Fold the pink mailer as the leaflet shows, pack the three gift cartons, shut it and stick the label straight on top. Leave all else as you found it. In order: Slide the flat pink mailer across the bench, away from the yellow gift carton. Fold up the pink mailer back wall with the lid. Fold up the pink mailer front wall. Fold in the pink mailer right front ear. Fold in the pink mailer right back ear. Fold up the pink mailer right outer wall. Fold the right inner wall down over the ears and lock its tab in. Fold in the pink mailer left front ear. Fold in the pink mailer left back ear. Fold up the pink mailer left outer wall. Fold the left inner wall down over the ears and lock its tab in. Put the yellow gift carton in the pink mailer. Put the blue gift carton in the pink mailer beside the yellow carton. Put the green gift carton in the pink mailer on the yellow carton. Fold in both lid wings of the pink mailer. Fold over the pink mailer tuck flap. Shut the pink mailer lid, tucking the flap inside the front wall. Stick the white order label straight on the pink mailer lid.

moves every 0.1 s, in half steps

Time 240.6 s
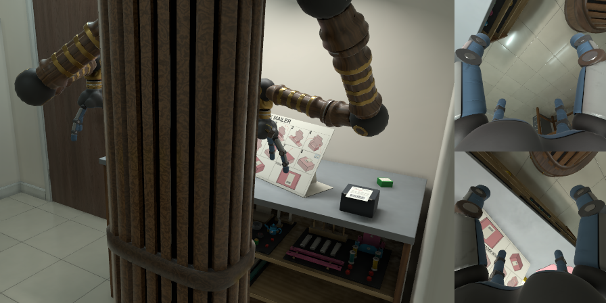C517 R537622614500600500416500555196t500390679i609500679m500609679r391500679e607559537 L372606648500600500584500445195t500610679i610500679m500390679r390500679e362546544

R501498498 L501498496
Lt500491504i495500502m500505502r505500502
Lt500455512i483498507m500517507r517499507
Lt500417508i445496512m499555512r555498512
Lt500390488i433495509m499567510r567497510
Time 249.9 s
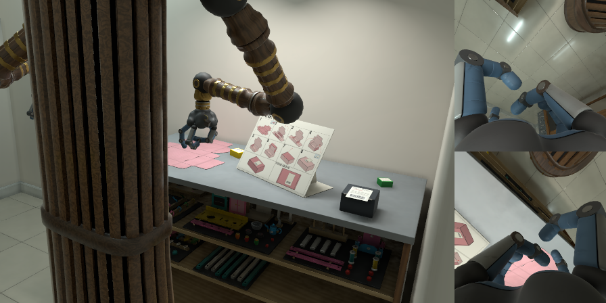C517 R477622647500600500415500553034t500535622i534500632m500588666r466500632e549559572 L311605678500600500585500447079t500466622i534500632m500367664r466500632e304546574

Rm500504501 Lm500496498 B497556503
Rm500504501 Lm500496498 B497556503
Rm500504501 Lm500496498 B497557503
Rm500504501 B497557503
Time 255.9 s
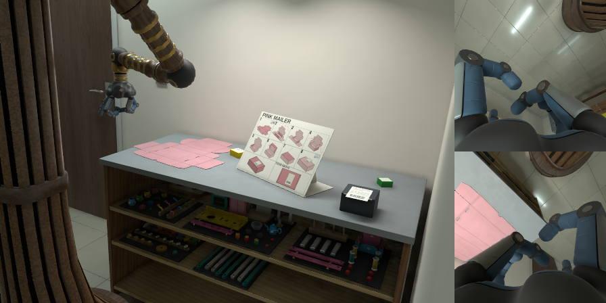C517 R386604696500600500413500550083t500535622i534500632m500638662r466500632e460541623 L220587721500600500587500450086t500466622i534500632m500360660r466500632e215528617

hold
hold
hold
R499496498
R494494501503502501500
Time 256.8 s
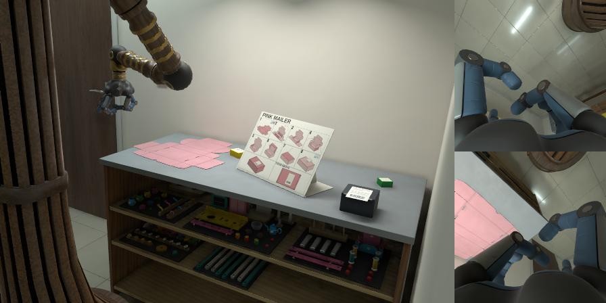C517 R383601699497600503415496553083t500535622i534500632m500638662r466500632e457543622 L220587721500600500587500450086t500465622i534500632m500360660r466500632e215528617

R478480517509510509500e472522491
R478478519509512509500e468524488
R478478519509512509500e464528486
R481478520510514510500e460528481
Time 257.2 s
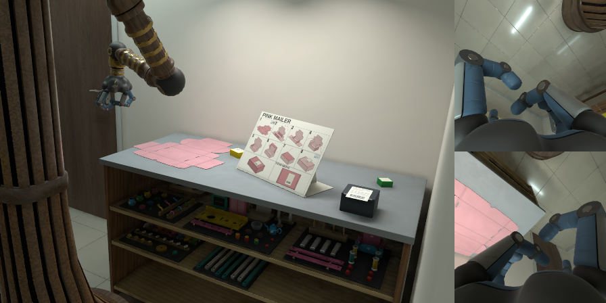C517 R378597704491599510421487560083t500535622i534500632m500638662r466500632e450549619 L220587721500600500587500450086t500465622i534500632m500360660r466500632e215528617

R486478519510518510500e458530478
R492478518510520510500e456530474
R500482516509522509500e454532471
R506486515509526509500e453532469
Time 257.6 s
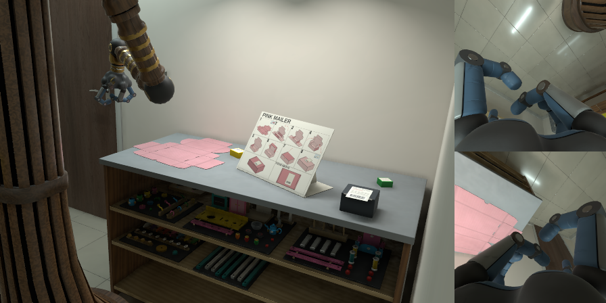C517 R376592709486597518432477570083t500535622i534500632m500638662r466500632e441556613 L220587721500600500587500450086t500465622i534500632m500360660r466500632e215528617

R515492510508528509500e453532465
R524498505505528509500e452530460
R534506499504530507500e451528457
R544514493501532506500e453526453
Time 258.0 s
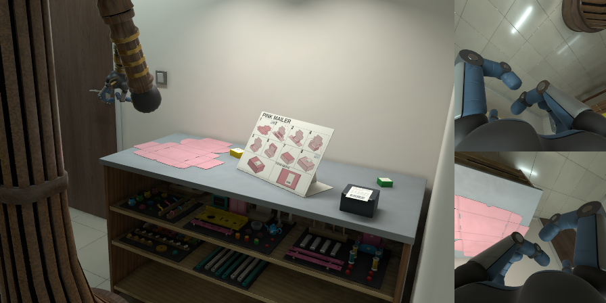C517 R381592711484595525451470582083t500535622i534500632m500638662r466500632e430563604 L220587721500600500587500450086t500466622i534500632m500360660r466500632e215528617

R549520486500534504500e455524452
R556528478497536504500e456522449
R563536469495536503500e457520448
R568542462494534501500e459516447
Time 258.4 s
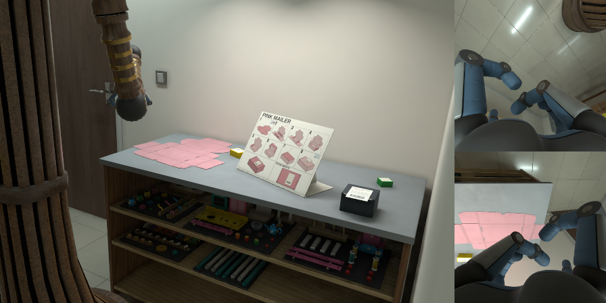C517 R393598707487595527476471593084t500535622i534500632m500638662r466500632e420568592 L220587721500600500587500450086t500466622i534500632m500360660r466500632e215528617

R572546453491536500500e464514447
R574548445490536499500e466512448
R573552438489534497500e466510448
R569552431487532498500
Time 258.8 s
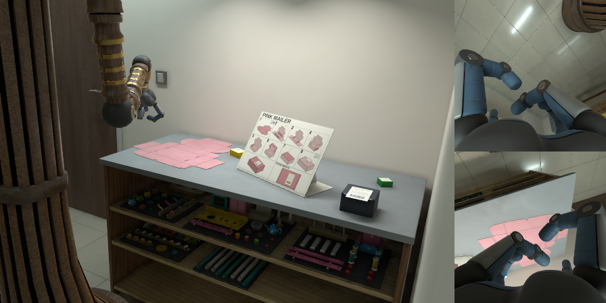C517 R409609695493597522502478597083t500535622i534500632m500638662r466500632e411571579 L220587721500600500587500450086t500465622i534500632m500360660r466500632e215528618

R567552428487530498500
R566548426488530495500
R561546425488528495500
R555542426488524495500
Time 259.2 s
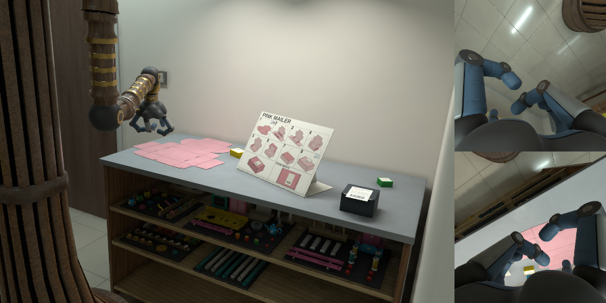C517 R424621678498599514524486596083t500535622i534500632m500638662r466500632e404572568 L220587721500600500587500450086t500465622i534500632m500360660r466500632e215528618

R548536430488522495500e488500466
R542532435489518497500e495498471
R535526444491514496500
R529520454493514495500
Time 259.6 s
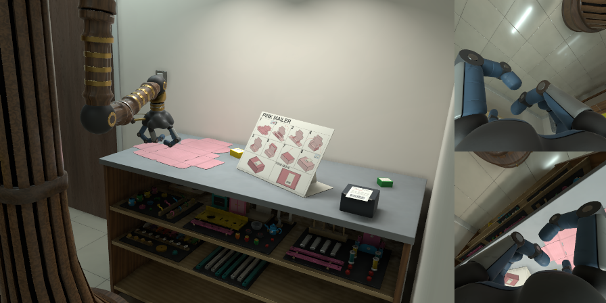C517 R433628664502600507537493592083t500535622i534500632m500638662r466500632e401571561 L220587721500600500587500450086t500465622i534500632m500360660r466500632e215528618

R522516462494510497500
R515510473495506498500
R507504484497504499500
hold
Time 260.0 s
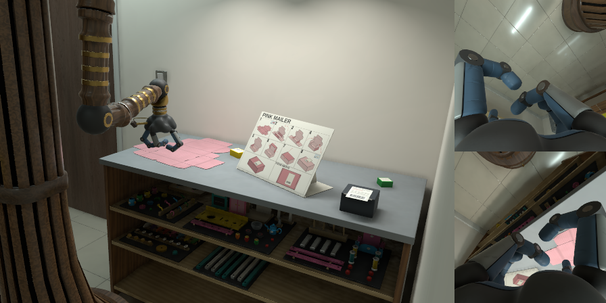C517 R437631658503600503543496590083t500535622i534500632m500638662r466500632e399571558 L220587721500600500587500450086t500466622i534500632m500360660r466500632e215528618

hold
hold
hold
L503502494
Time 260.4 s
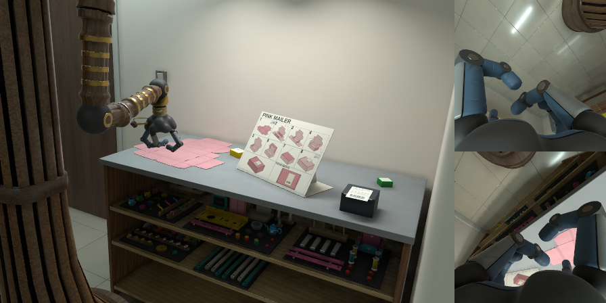C517 R437631658504600503543496590084t500535622i534500632m500638662r466500632e399571558 L220587721500600500587500450086t500466622i534500632m500360660r466500632e215528618

L507508492499500498500
L510516490498502497500
L513524486497502495500
L515530482499502494500
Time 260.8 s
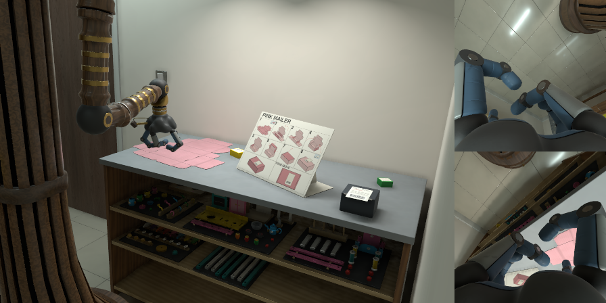C517 R437631658504600503543496590083t500535622i534500632m500638662r466500632e399571558 L222591719503600498586497449086t500465622i534500632m500360660r466500632e217529617

L521536479499504494500e521524488
L528542477498504492500e526528490
L533546477497504490500e526528490
R501500497 L538552474496506489500e531530490
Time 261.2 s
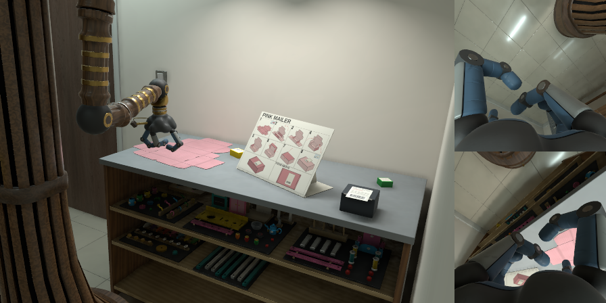C517 R437631658504600503543496590083t500535622i534500632m500638662r466500632e399571558 L228600715509600496584490447086t500465622i534500632m500360660r466500632e222535614

L543558474496506489500e534534488
L551562472497506486500e539536487
L558562472497508486500e542536488
L565562473498508485500e547536490
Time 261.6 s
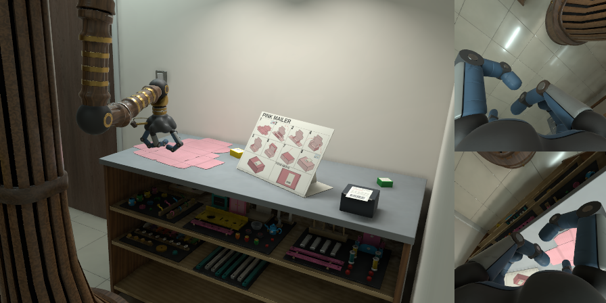C517 R437631658504600503543496590083t500535622i534500632m500638662r466500632e399571558 L239614709519598492580480443086t500465622i534500632m500360660r466500632e231543610

L573564475499510482500e550540491
L581566477499510482500e554540495
L588564481499510482500e558540497
L595560486501512481500e562540500
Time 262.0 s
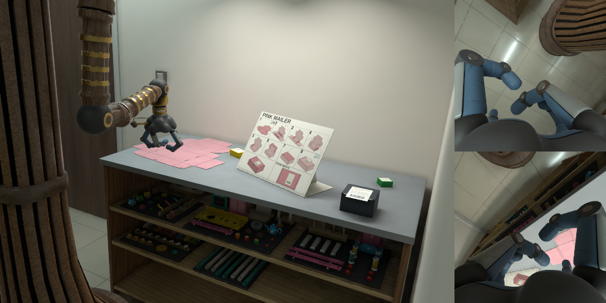C517 R437631658504600503543496590083t500535622i534500632m500638662r466500632e399571558 L257629704531594490572469437086t500466622i534500632m500360660r466500632e243552608

L603556491504512479500e564540501
L609552494504512479500e568538503
L613546501507514480500e572536510
L617540508509514479500e574534514
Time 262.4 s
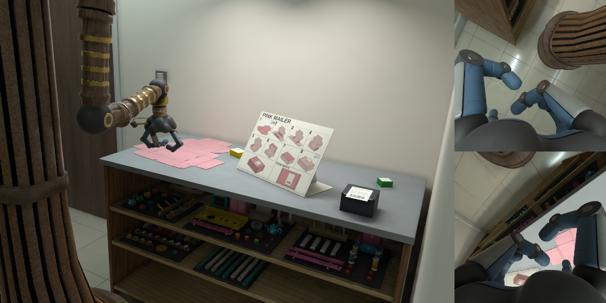C517 R437631658504600503543496590084t500535622i534500632m500638662r466500632e399571558 L281641703545589489559461429086t500466622i534500632m500360660r466500632e258560609

L622532514509514479500e574532518
L626526521510516481500e574530525
L630520524511518482500e574528530
L637514524511518482500e574524534
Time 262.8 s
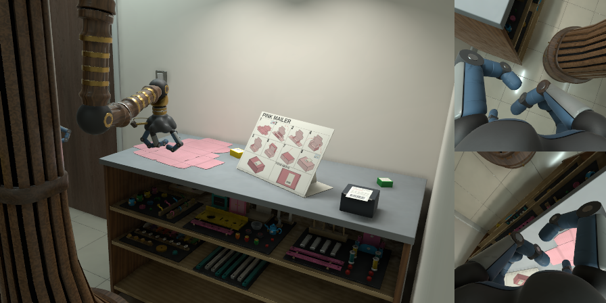C517 R437631658504600503543496590083t500535622i534500632m500638662r466500632e399571558 L310648708557582489543459420086t500465622i534500632m500360660r466500632e275567614

L644508520508522482500e574520539
L654502513506526483500e573516544
L658500503505532488500e572512547
L649498497506536494500e569508549
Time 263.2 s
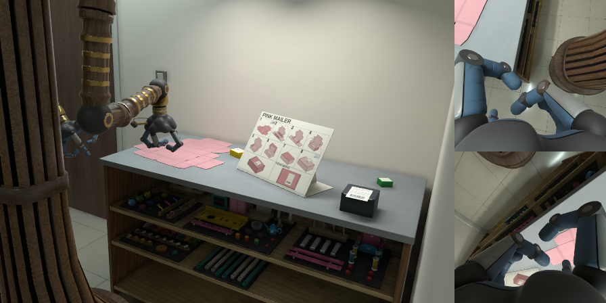C517 R437631658504600503543496590083t500535622i534500632m500638662r466500632e399571558 L344649710563575480521459411086t500465622i534500632m500360660r466500632e291571623

L635498496509538500500e564506549
L621496499511538503500e561502548
L608494501514538504500
L602490502515542503500
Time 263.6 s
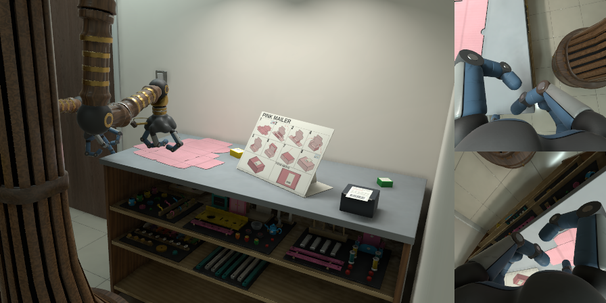C517 R436631658504600503543496590083t500535622i534500632m500638662r466500632e399571558 L368649711555579472501467406093t500465622i534500632m482353654r466500632e303571632

L607490503517554502500m507504504
L610486505519566501500m506504505e571490575
L587498509520570507500m507504504e567486580
L551492529520556512500m507504503e550486568
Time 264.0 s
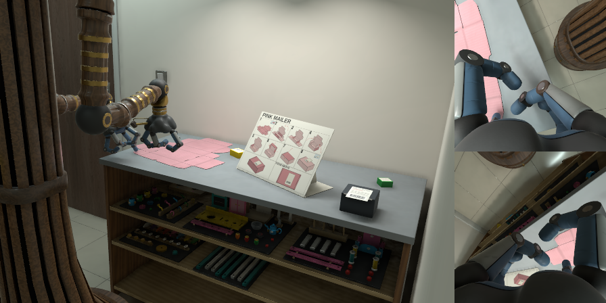C517 R438631657503600503543496590083t500535622i534500632m500638662r466500632e399571558 L387648713539587469471479406090t500466622i534500632m487356657r466500632e314570643

L534488531520546512500m507503502e540486555
L521486534520540512500m507503502e533486546
L516484537520536512500m506501501e527484544
L514484538521534513500m505500500e523486542
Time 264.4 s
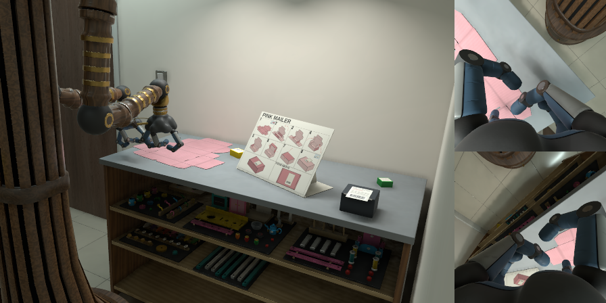C517 R437631658504600503543496590084t500535622i534500632m500638662r466500632e399571558 L393646722521594473445489417086t500466622i534500632m497360660r466500632e322567653

L515484540521530513500e521486538
L513484539519526514500e520486537
L508482539518524515500e517486534
L503480537517522514500e516486532
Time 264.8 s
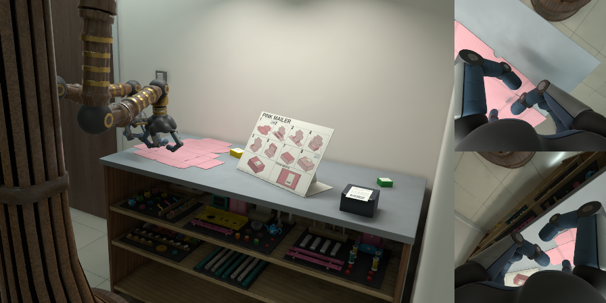C517 R437631658503600503543496590083t500535622i534500632m500638662r466500632e399571558 L395642731506599484429493429085t500465622i534500632m500360661r466500632e326564661

L501480534514520513500e514486529
L497484531514518513500e510488526
L498484529513516511500
L498486524509514509500
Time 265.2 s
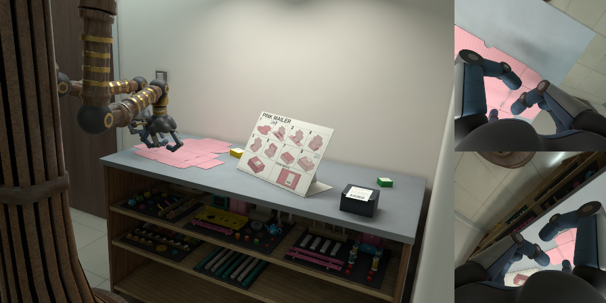C517 R437631658503600503543496590083t500535622i534500632m500638662r466500632e399571558 L394639739495600494421493440085t500465622i534500632m500360661r466500632e328562666

L498486522508510507500
L498490517507508508500
L497492511506506506500
L498492505504504503500
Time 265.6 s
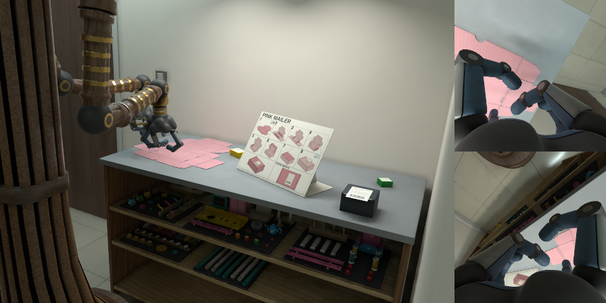C517 R437631658503600503543496590083t500535622i534500632m500638662r466500632e399571558 L394637744490599500417491445085t500465622i534500632m500360661r466500632e329560668

hold
L500498500
hold
L499498498
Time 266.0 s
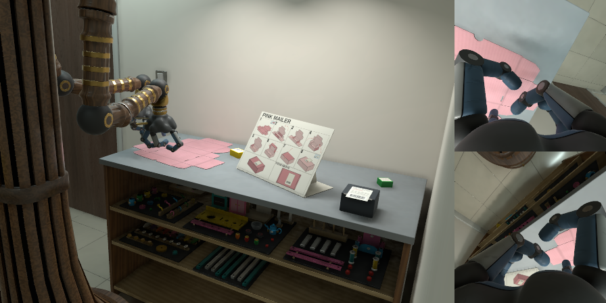C517 R437631658503600503543496590083t500535622i534500632m500638662r466500632e399571558 L394637744490599500417492445086t500466622i534500632m500360661r466500632e329560668

hold
R511502519497500502500 L499506498498500501500
R529508557488500507500 L500520500493500504500
R544512583483500510500 L501532502490500506500
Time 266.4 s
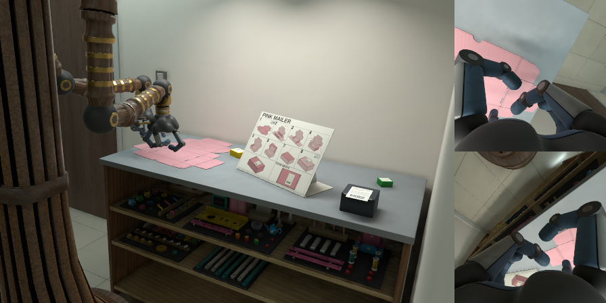C517 R440632663501600499543501590084t500535622i534500632m500638662r466500632e405572566 L394638744488599498417489446086t500466622i534500632m500360661r466500632e331559670

R550512589483498510500 L502536503488500507500
R549512587484498509500 L502532503490500506500
R548516586484500509500 L500526500491498505500
R543526577487500510500 L495520496494498506500
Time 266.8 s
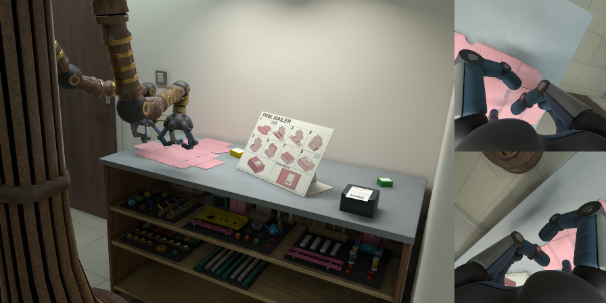C517 R451636683494599484542517589083t500535622i534500632m500638662r466500632e424567594 L394647745483598490418480446085t500465622i534500632m500360661r466500632e336554677

R535546558494500506500 L497514495496500505500
R524560539499500503500 L498510497
R512552518498500501500 L499510498498500501500
R505536504498500501500 L496510497497500504500
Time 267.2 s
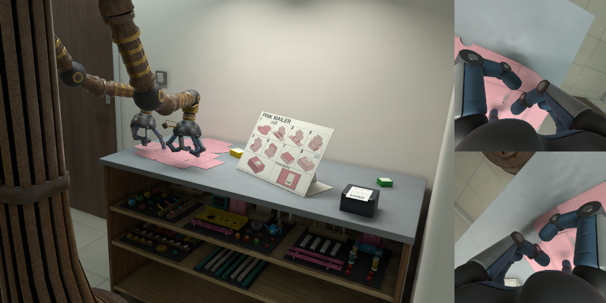C517 R457647692490597478541524588083t500535622i534500632m500638662r466500632e432560609 L394650745480597487419477447085t500465622i534500632m500360661r466500632e339551680

R499526498498500501500 L499508498
R498518497498500501500 L499508498498500501500
R498510497498500501500m500504498 Lm500498499
Rm499504498 L496506497497500504500
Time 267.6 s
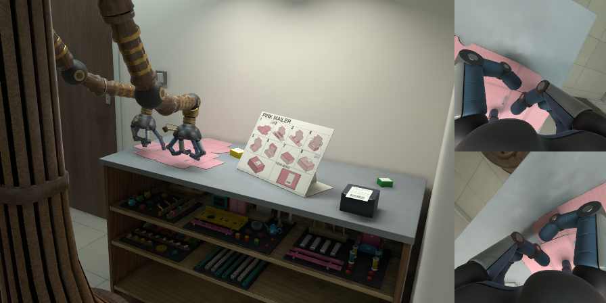C517 R457651693490597478541524588084t500535622i534500632m500638662r466500632e433559611 L394651745480597487418477447085t500465622i534500632m500360661r466500632e340550681

Lm500497498
R497506490m500504498 L494504490
R485504469495498503500m500503498 L479504462497498504500m501499500
R473504448495496503500m501500500 L465502437497496504500m501501501
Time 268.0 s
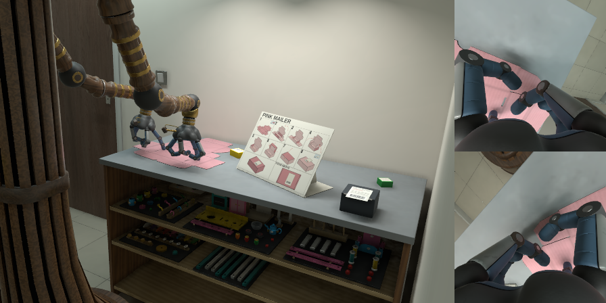C517 R456651690490597479541524588092t500535622i534500632m499646657r466500632e431561608 L393651742481597487419477446090t500466622i534500632m499356658r466500632e337554677

R468502438497494502500m501497502 L458502425496496505500m502504503
R466502434496494500500m502496503 L458500425496496505500m502504503
R469502437494494501500m502496502 L459502427497496504500m502504503
R469502440495494503500m501496502 L460504428497496504500m502504503
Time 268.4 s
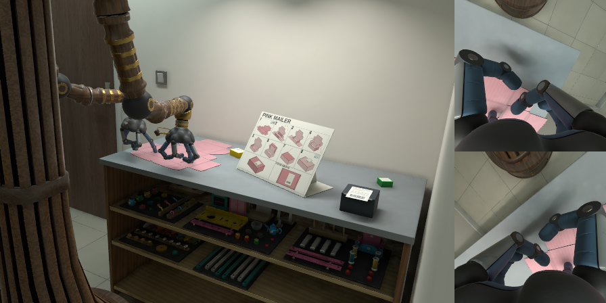C517 R450651678491597478537523590090t500535622i534500632m501644658r466500632e424567595 L384651727481597486421477443089t500466622i534500632m501357658r466500632e326563662

R469504440495494503500m500496502 L461502430497496504500m500504503
R469504440m499496502 L463502429497494504500m499504503
R468504438494496501500m498496502 L460502428496494505500m498504503
R468504435494494501500m498497502 L460502428496496505500m497504503
